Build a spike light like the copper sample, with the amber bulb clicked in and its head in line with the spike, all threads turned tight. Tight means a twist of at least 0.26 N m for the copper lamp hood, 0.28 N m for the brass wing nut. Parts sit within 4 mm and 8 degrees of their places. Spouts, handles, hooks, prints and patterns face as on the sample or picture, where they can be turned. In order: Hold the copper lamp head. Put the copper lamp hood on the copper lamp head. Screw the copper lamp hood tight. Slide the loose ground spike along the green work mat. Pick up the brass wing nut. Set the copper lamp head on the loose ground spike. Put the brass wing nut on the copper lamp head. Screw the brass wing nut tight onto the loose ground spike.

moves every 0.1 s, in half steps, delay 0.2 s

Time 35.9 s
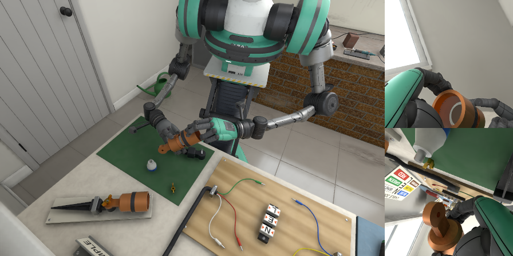C546 R489631360541444428549580465044t519518624i523575625m506578625r490543556l478542551e486631483 L502622362414551496548582530051t515488625i525422625m506422625r490457556l478458551e631622406

L486508499
R500500500503498500500 L487508497494504498500
R499498502513492500500 L492502501463522495500t506455486i497525494e474506494
R500494500526484503500 L496500502431542493500
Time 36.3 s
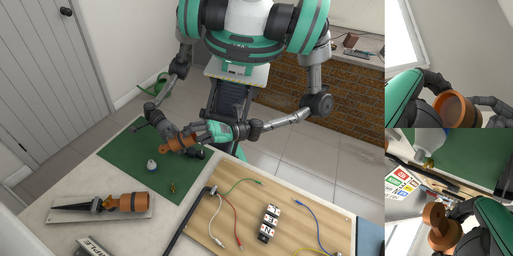C546 R489631360541444428549580465044t519518624i523575625m506578625r490543556l478542551e486631483 L499624362414551496548583529051t515488625i525422625m506422625r490457556l478458551e627624406

R500494500533480504500 L496498502415554490500
R500494500533478504500 L497498500411556489500e466474434
R501494498533478504500 L499500502408556490500t501454485m500521493
R501492498533478504500 L500500503408556490500
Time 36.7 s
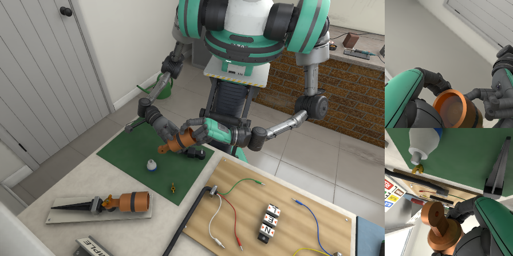C546 R488631360550458424551585486044t519518624i523575625m506578625r490543556l478542551e477629482 L498624362416554495553580472051t519489625i524422625m506423625r490457556l478458551e620624402

R500492500533478504500 L500500503411556489500
R498494499533478504500 L499500502411556489500e472450433
R500494497533478504500 L500500503409554488500t500455486
R500494497534478502500 L503500503409554488500
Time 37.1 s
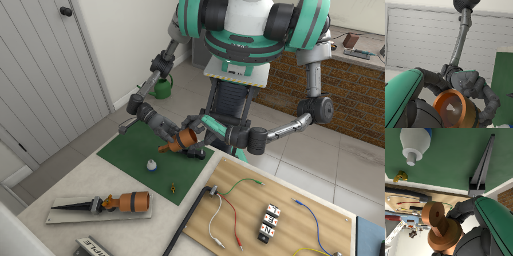C546 R488631360563478426548586516044t519518624i524575625m506578625r490543556l478542551e465624476 L498624363417555492532537413051t518488625i524422625m506423625r490457556l478458551e614616388

R500494497533480504500 L504500501409556488500
R498494499533480504500 L506500499409556488500
R498494499533480504500 L507498501409554488500
R498496499533478504500 L507498501409554488500
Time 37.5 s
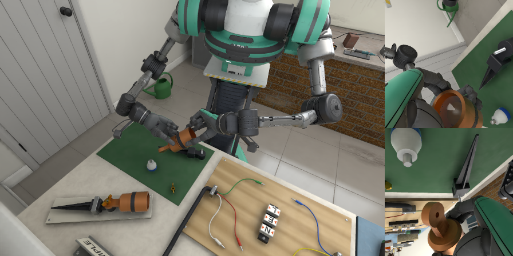C546 R489631359574498433541580543044t519518624i524575625m506578625r490543556l478542551e457619465 L498624363417555489494471405051t517488625i524422625m506423625r490457556l478458551e610606377

R498498499533478504500 L506498499411554489500
R498498499532482502500 L507498498418550490500
R498498499519488502500 L506496499448530494500
R497500500507496501500 L504496501480510496500
